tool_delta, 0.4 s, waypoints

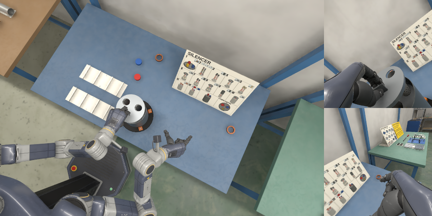R 81 923 44, 14 76 63, 98 0 -21, 72, tips 15 -12 123, 15 106 124, 7 44 74, -10 40 66, -21 39 60. L -168 971 147, 18 91 38, -38 42 -82, 0, tips 15 -41 123, 24 -53 125, 6 -54 125, -10 -43 56, -22 -42 51. Base. Camera 1260, 1 98 18, 100 -1 0

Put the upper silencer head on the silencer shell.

R500500500t500500500i500500500m500500500r500500500l500500500 L501503509501500501500t507465479i495522488m499520487r500500500l500500500 B500500500
